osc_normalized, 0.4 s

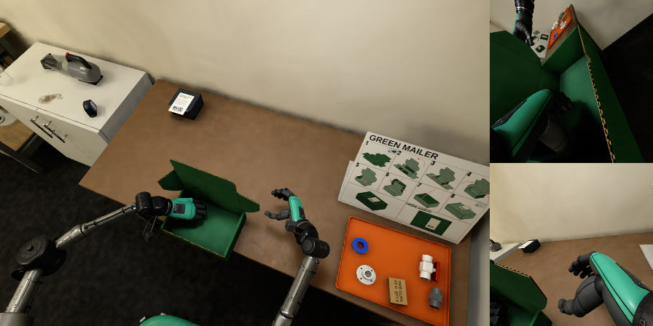R 706 -280 142, 12 80 -59, 99 -9 8, 57, tips 15 10 124, 21 83 126, 5 83 126, -13 84 122, -27 85 109. L 618 12 18, 21 4 -98, -23 97 -1, 62, tips 14 -8 124, 21 -85 125, 4 -86 125, -13 -86 122, -27 -88 109. Base. Camera 385 -350 1027, 44 20 -87, 30 -95 -7

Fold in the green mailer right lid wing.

[0.042, 0.219, 0.007, 0.175, 0.090, -0.205, -0.20, 0.000, 0.000, 0.000, 0.000, 0.000, 0.000, 0.000, 0.000, 0.000, 0.000, 0.000, 0.000, 0.000, 0.000, 0.000, 0.000, 0.000, 0.000, 0.000, 0.000, 0.000, -0.34, 0.000, 0.000, 0.000, 0.000, 0.000, 0.000, 0.000, 0.000, 0.000, 0.000, 0.000, 0.000, 0.000, 0.000, 0.000, 0.000, 0.000, 0.000]
